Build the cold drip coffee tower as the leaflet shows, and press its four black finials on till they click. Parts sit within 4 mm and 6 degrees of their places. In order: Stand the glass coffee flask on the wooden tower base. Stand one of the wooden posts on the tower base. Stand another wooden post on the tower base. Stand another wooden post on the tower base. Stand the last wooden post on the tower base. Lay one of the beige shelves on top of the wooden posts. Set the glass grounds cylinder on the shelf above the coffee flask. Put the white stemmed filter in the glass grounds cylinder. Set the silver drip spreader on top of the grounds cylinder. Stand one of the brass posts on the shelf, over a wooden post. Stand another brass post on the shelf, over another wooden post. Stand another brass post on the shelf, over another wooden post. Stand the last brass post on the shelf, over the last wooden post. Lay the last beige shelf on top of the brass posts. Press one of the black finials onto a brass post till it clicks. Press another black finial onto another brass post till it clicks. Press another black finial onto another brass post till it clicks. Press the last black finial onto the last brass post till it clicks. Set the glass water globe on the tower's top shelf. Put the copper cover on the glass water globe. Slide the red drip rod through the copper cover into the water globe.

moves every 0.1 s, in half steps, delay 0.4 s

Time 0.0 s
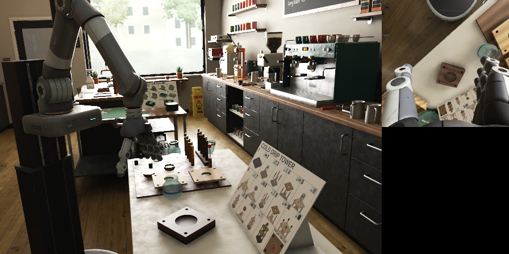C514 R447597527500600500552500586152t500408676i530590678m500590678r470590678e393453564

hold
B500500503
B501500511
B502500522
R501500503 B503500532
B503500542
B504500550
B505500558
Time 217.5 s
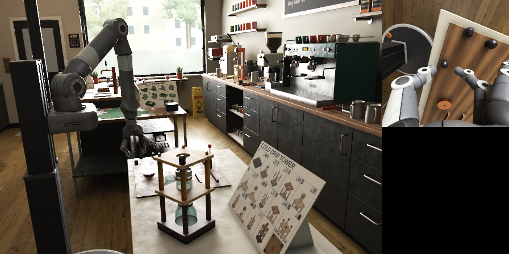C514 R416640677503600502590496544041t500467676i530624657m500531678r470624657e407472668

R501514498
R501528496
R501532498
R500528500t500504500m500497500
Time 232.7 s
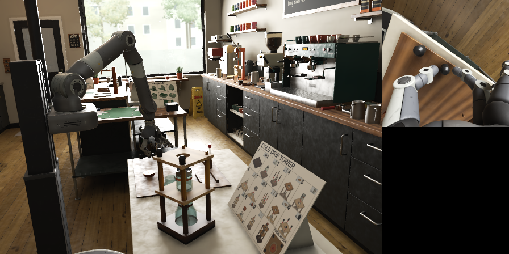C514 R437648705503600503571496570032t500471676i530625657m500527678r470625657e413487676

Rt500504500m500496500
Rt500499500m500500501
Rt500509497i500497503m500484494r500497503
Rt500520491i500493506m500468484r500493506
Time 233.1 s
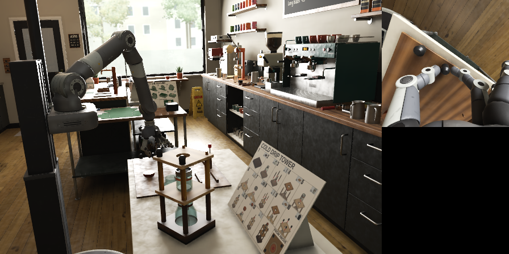C514 R437648705503600503571496570022t500476676i530625657m500522678r470625657e413487675

Rt500529486i500493506m500458476r500493506
Ri500492506m500461478r500492506
Rt500528487i500492506m500460478r500492506
R500488500i500492506r500492506
R501472496i500492505r500492505
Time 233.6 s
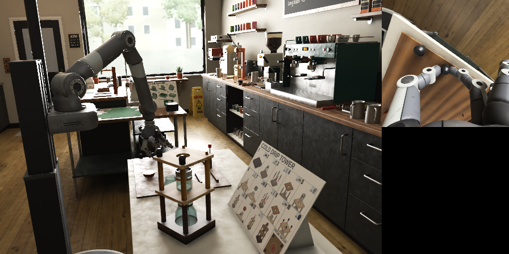C514 R437648705503600503571496570017t500478675i530620661m500518677r470620661e413487675

R507452485i500492505r500492505
R511438472i500492505r500492505
R521434450i500492505r500492505
R528438427
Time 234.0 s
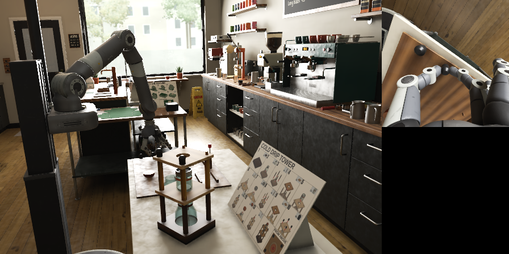C514 R437647705503600503571496570016t500479675i530611668m500518677r470611668e413486675

R534446416
R535454412
R535458411
R536460409
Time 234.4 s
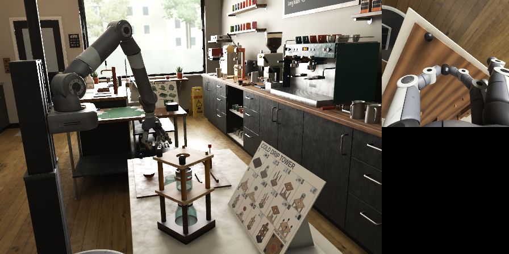C514 R440633696504600503571495570016t500479675i530601674m500518677r470601674e412475667

R536462409
R536464409
R537464407
R539462407
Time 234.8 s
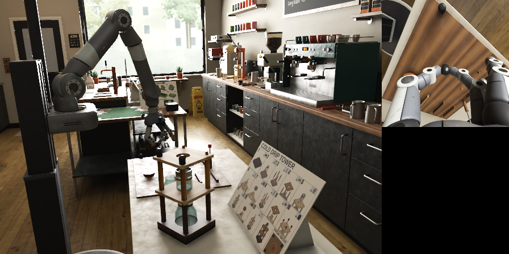C514 R448623676504600503571495570016t500479675i530599675m500518677r470599675e415464650

R537462407
R536462409500500500500
R535462411
R536462409
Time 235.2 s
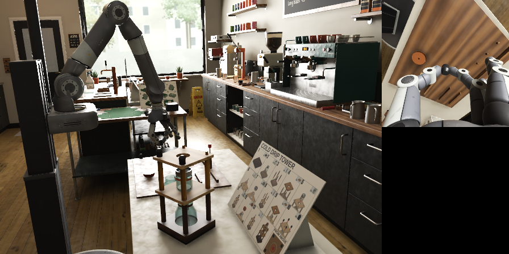C514 R455615656503600503571495570016t500479675i530599675m500518677r470599675e416457633

R538462409
R536462409
R536462409
R536464409
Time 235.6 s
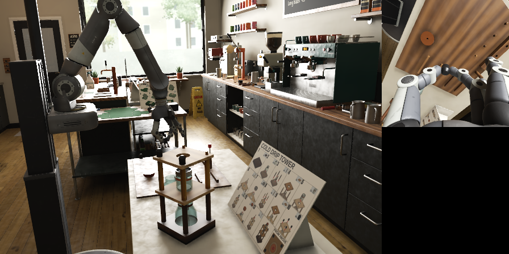C514 R463606635504600504571495570016t500479675i530599675m500518677r470599675e414452617

R538462409
R538462409
R536462409
R536462409
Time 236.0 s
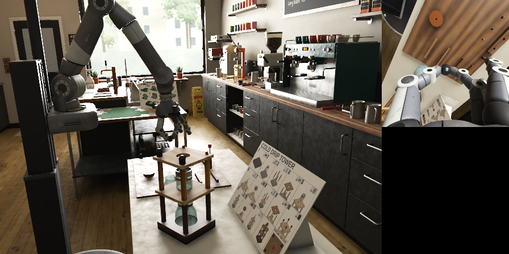C514 R471597615503600504571495570016t500479675i530599675m500518677r470599675e410450605

R536464409
R536464409
R536462409
R536462409
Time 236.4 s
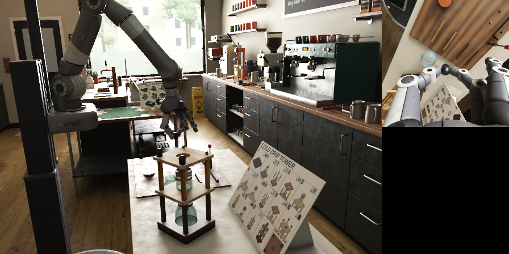C514 R479589594503600504571495570016t500479675i530599675m500518677r470599675e408449597

R537462407
R537462407
R536464409
R535462411
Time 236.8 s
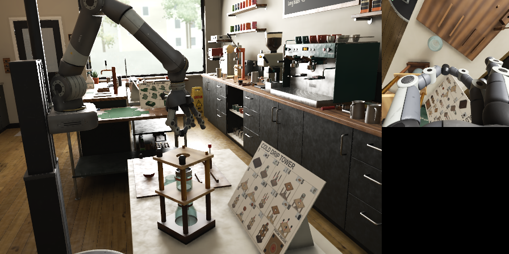C514 R486581576503600504571495570016t500479675i530599675m500518677r470599675e408450590

R536462409
R536464409
R536466409
R537468407
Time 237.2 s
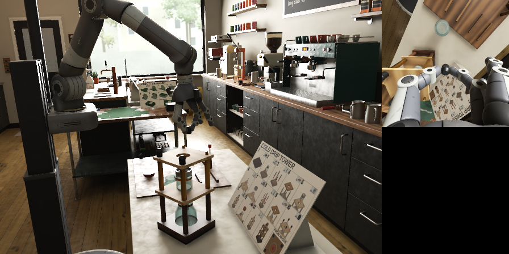C514 R494572553503600504571495570016t500479675i530599675m500518677r470599675e411454583

R536476409
R534490414
R527512435
R519532456
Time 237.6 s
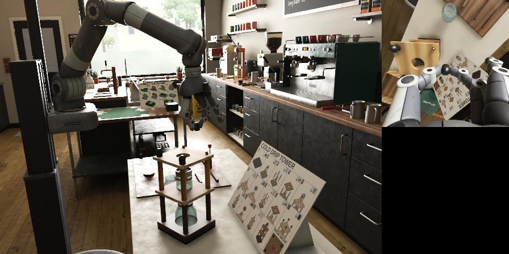C514 R502564532503600504571495570016t500479675i530599675m500518677r470599675e417461575

R509544478
R502546492
R500536500
R499524502
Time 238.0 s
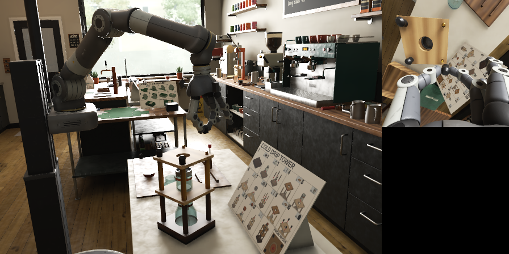C514 R508563515503600504571495570016t500479675i530599675m500518677r470599675e424472565

R499510502
hold
hold
hold
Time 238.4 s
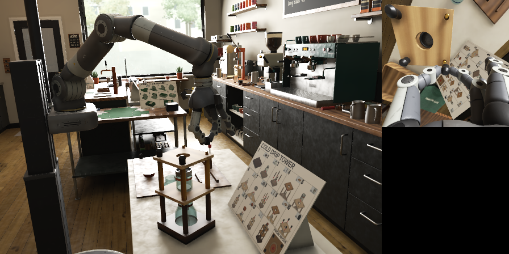C514 R509572513503600504571495570016t500479675i530599675m500518677r470599675e427477562

hold
R500502500
R500506500
R500510500
R497510501
R497510501
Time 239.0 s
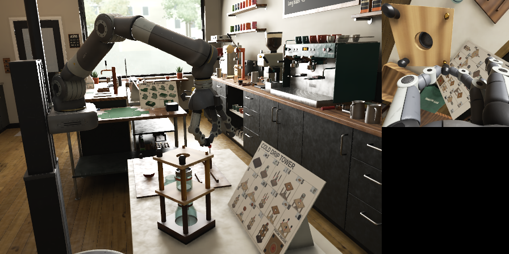C514 R509573514503600503571495570016t500479675i530599675m500518677r470599675e426477562

R498508499
R498508499
R498508499
R498510499
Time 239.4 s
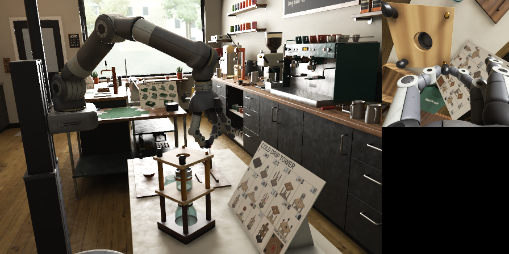C514 R509575514503600503571495570016t500479675i530599675m500518677r470599675e427478562

R500510500
R500510500
R499510502
R499512502
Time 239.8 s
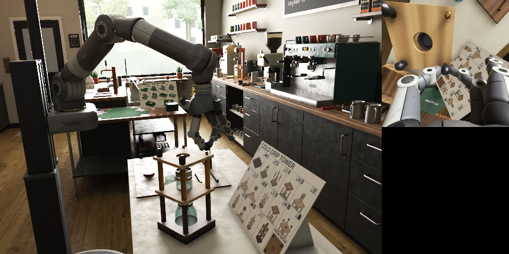C514 R509577514503600503571495570016t500479675i530599675m500518677r470599675e427478562

R500510500
R500510500
R500510500
R499508502
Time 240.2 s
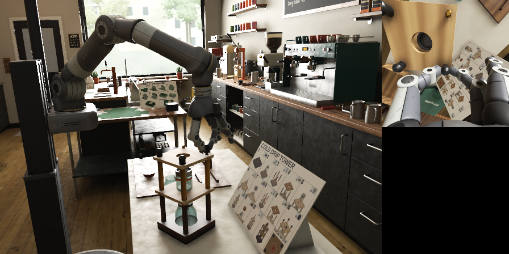C514 R509579513503600503571495570016t500479675i530599675m500518677r470599675e427479562

R499508502
hold
hold
R500506500t500514495m500478491
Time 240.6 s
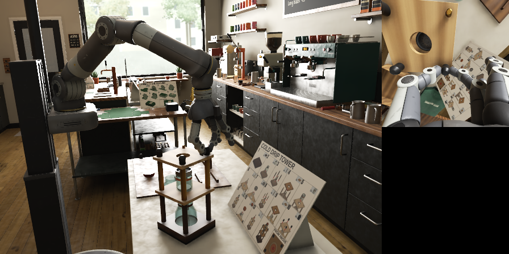C514 R509581513503600503571495570016t500479674i530599675m500518677r470599675e427479561

R500504500t500499500m500499500
Rt500498500m500501500
Rt500497500m500501500
Rt500496500m500502499
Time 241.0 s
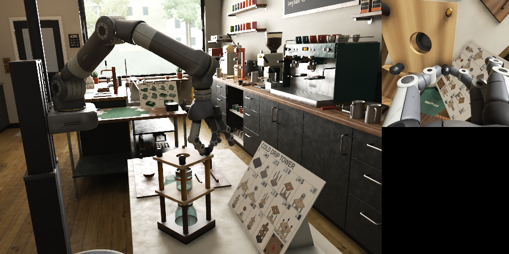C514 R509581514503600503571495570016t500480674i530599675m500518677r470599675e427479561

Rt500491501i500507496m500508500r500507496
Rt500489501i500514491m500509500r500514491
Rt500488502i500519487m500507501r500514491
Rt500489502r500514490
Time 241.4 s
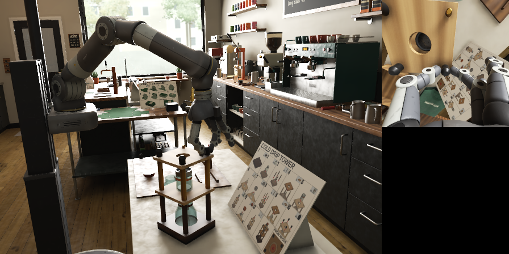C514 R509582514503600503571495570021t500477674i530599675m500521678r470599675e428480561

R500502500t500491502i500512491r500513490
Rt500492501i500507494
Rt500494501r500506495
Ri500502498
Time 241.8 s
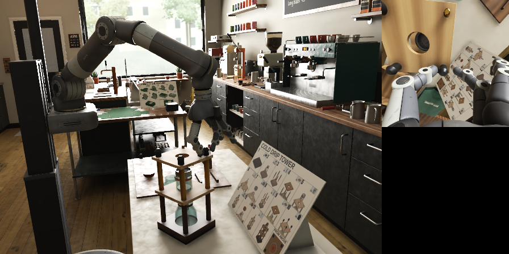C514 R509581514503600503571495570038t500469675i530615665m500529678r470612667e428479561

R498500499t500497501
R498478499
R497454501t500499501
R496440511t500504500
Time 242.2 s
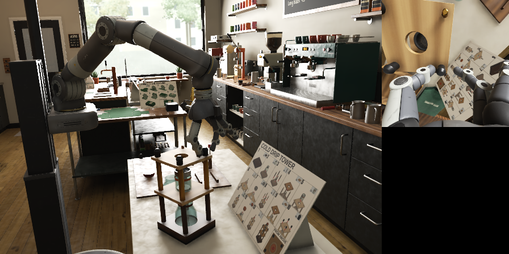C514 R509581514503600503571496570043t500464676i530623658m500530678r470624658e428479561

R491444529t500502499m500499499
R482464555t500504499m500502500
R473484577
R466504592
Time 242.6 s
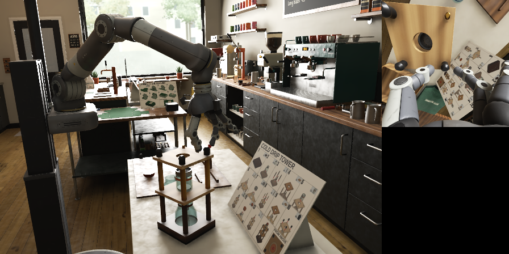C514 R508575514504600503571495570045t500461677i530624657m500530678r470625657e426477562

R466516598
R467524596
R467528596
R465528596
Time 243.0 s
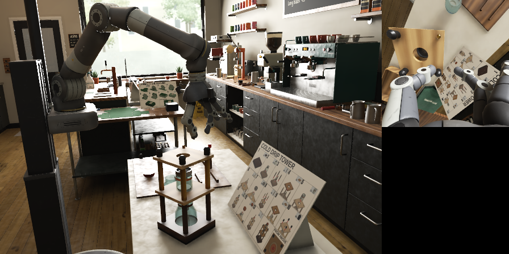C514 R504568527504600503571495570043t500465676i530624657m500531678r470625657e421467569

R467528596
R467528596
R465528596
R465528596
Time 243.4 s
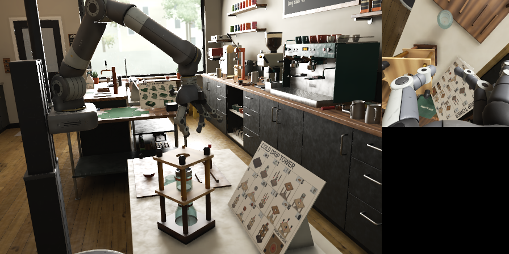C514 R497574549504600503571495570043t500466676i530624657m500532678r470625657e415458579

R463528593
R463530593
R461528595
R459528594
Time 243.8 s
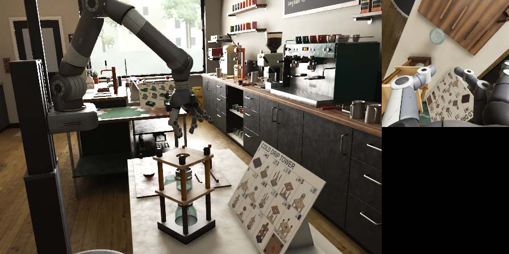C514 R489580571504600503571495570043t500466676i530624657m500532678r470625657e411452588

R459528594
R459530594
R458530591
R456528591
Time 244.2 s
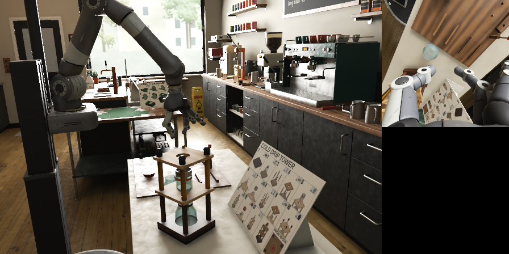C514 R481587592503600503571495570043t500466676i530624657m500532678r470625657e408449596

R454528590
R454528590
R452528590
R451530587
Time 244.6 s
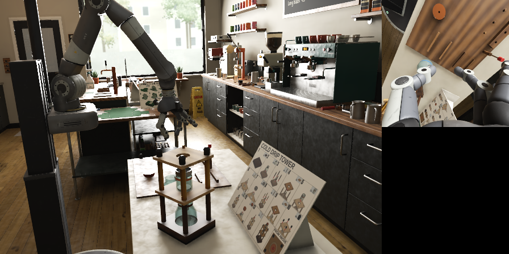C514 R472594613503600503571496570043t500466676i530624657m500532678r470625657e407448603

R451530587
R450528589
R448528588
R446528588
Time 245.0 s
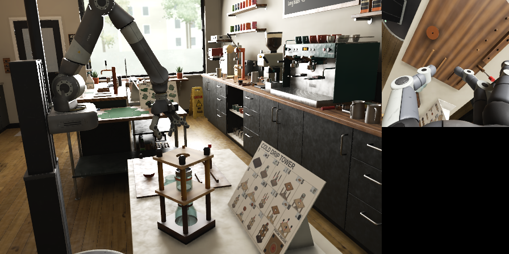C514 R462600633503600503571496570043t500466676i530624657m500532678r470625657e407448613

R445530585
R445530585
R445528585
R445528585
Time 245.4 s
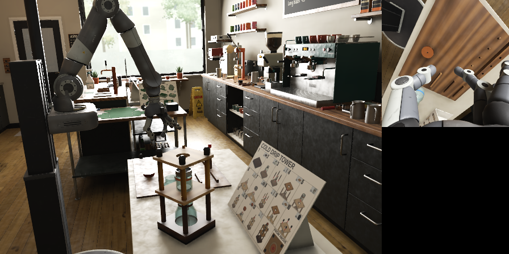C514 R451607653503600503571496570043t500466676i530624657m500532678r470625657e408450624

R445528585
R445530585
R447534584
R449540580
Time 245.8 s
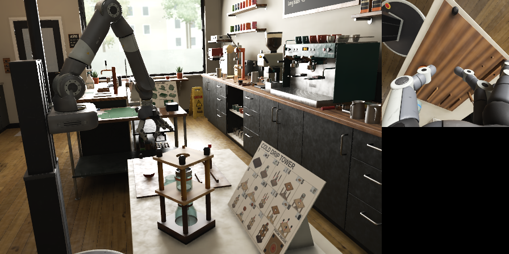C514 R439613672503600503571496570043t500466676i530624657m500532678r470625657e407454639

R451548574
R459556560
R471560545
R486556523
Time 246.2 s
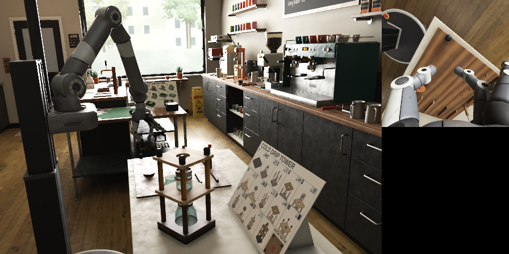C514 R427621691503600503571496570043t500466676i530624657m500532678r470625657e403460655

R496548507
R500534500
R501520498
R501508498
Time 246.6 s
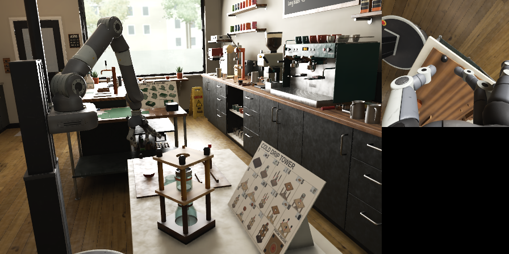C514 R419633703503600502571496570043t500466676i530624657m500532678r470625657e399470671

hold
hold
R500500500
hold
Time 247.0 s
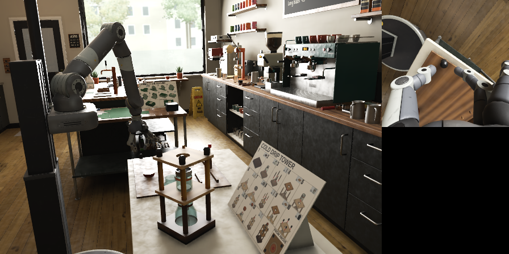C514 R419640704503600503571496570043t500466676i530624657m500532678r470625657e401476676

hold
R500502500
R501514498
R499528497
R501532498
R500528500t500504500m500496500
R500520500t500505500m500495500
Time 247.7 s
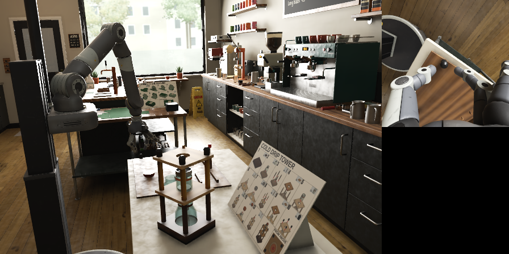C514 R419641704503600503571495570043t500466676i530624657m500532678r470625657e402477676

R501514498
R500506500t500505500m500495500
Rt500505500m500495500
Rm500495500
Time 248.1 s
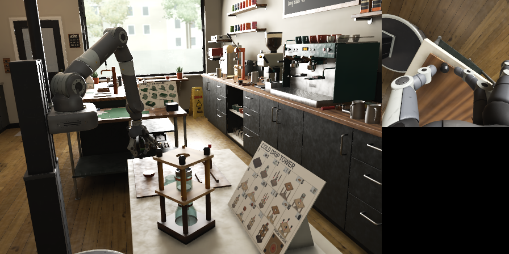C514 R419647703503600503571496570039t500467676i530624657m500530678r470625657e403482679

Rt500504500m500495500
Rt500504500m500495500
Rt500504500m500495500
Rt500501500m500499500
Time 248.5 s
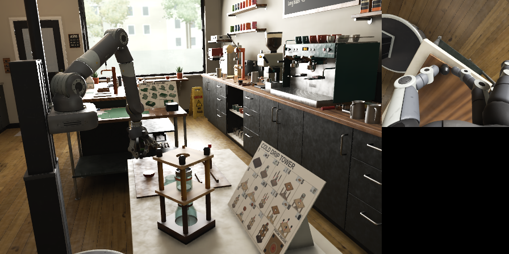C514 R419649703503600503571495570028t500473676i530624657m500524678r470625657e404484680

Rt500510497i500497502m500484494r500498502
Rt500520491i500493506m500469484r500495504
Rt500529486i500492506m500458475r500491507
Ri500492506m500460477r500492506
Rt500528487i500492506m500459477r500492506
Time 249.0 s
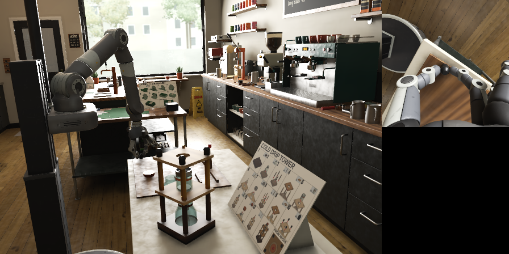C514 R419648703503600503571495570021t500476676i530624657m500520678r470625657e404484680

R501498498i500492505r500492505
R501486498i500492505r500492505
R501470496i500492505r500492505
R507450485i500492505r500492505
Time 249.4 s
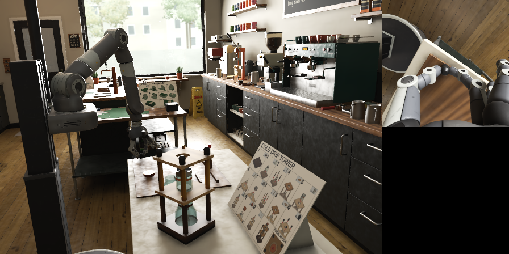C514 R419649703503600503571495570016t500478675i530616664m500517677r470616664e404484680

R514436469i500492505r500492505
R523432449i500491504r500492504
R531436430
R535442417
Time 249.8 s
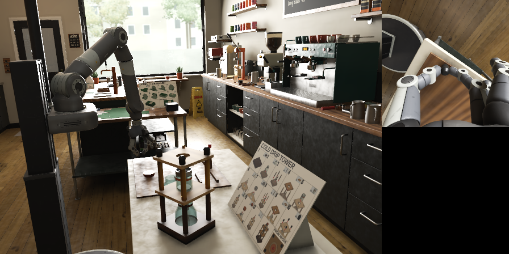C514 R419645703503600503571495570016t500478675i530606670m500517677r470607670e403481678

R537450413i500499501r500497501
R537456411
R540458410
R540458410
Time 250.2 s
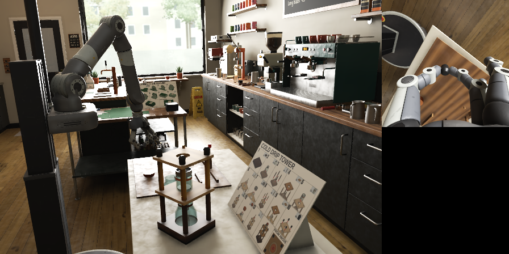C514 R424631692504600504571495570016t500479675i530595676m500517677r470597675e404468665

R540458410
R538458409
R540458410
R540458410
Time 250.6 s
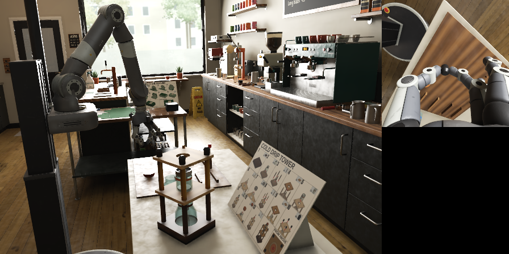C514 R432620672504600504571495570016t500479675i530595676m500517677r470595676e408457646

R540458410
R540458410
R540458410
R540458410
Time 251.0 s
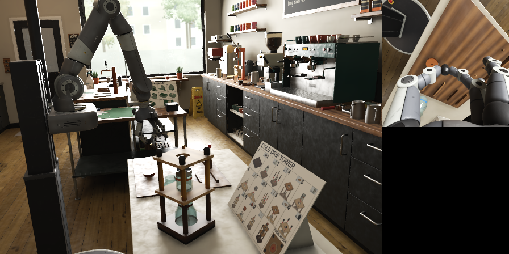C514 R440611652504600504571495570016t500479675i530595677m500517677r470594676e407450627

R537458411
R538458409
R540458410
R540458410
